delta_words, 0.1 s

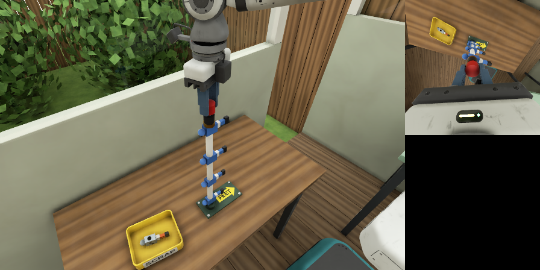R 6 292 417, 0 100 1, 53 0 85, 31. Camera 751, -2 68 73, 100 3 0

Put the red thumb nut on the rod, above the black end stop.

R down 4 away 1 close 30
